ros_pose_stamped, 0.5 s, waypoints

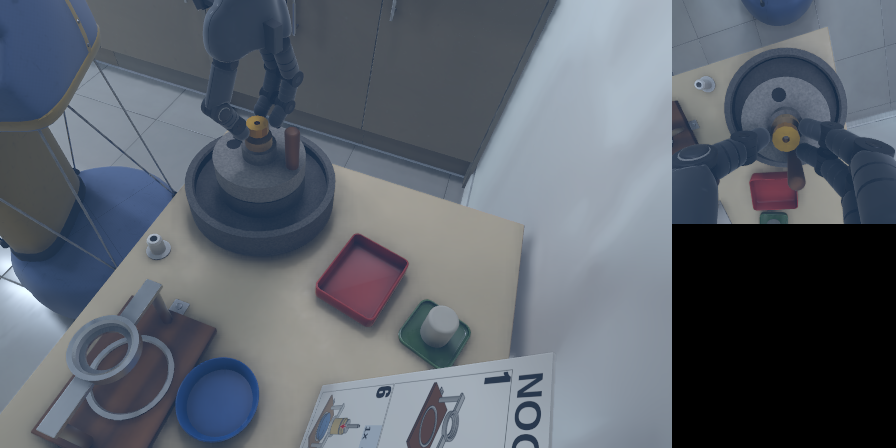R 606 -393 179, -1 0 -100, 65 76 -1, 30, tips 0 -27 177, 15 26 178, -15 25 178. Camera 679 -870 577, 7 60 -80, 100 -2 8
pose: {position: {x: 0.6058, y: -0.3932, z: 0.1786}, orientation: {x: -0.348, y: -0.937, z: 0.002, w: 0.003}}
gripper: {position: 0.0302}
thumb: {thumb_x: 0.0000, thumb_y: -0.0273, thumb_z: 0.1768}
index: {index_x: 0.0152, index_y: 0.0255, index_z: 0.1779}
middle: {middle_x: -0.0152, middle_y: 0.0252, middle_z: 0.1779}

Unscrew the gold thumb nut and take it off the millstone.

pose: {position: {x: 0.6059, y: -0.3933, z: 0.1782}, orientation: {x: -0.407, y: -0.914, z: 0.001, w: 0.003}}
gripper: {position: 0.0078}
thumb: {thumb_x: 0.0000, thumb_y: -0.0166, thumb_z: 0.1747}
index: {index_x: 0.0152, index_y: 0.0178, index_z: 0.1767}
middle: {middle_x: -0.0152, middle_y: 0.0171, middle_z: 0.1770}
